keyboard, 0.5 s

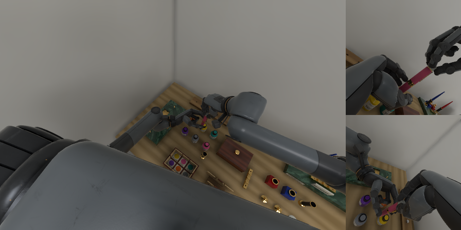R 148 497 293, 1 100 2, -41 -2 91, 4, tips 17 36 123, 24 56 125, 6 57 124, -14 43 56. L 145 585 296, 87 1 -50, -50 1 -87, 28, tips 17 -24 124, 26 -69 125, 6 -69 124, -13 -40 67. Base. Head 20 60. Camera 728, 0 87 50, 100 0 0

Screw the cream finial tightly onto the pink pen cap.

R> a1 s3 i1 x4 L> x1
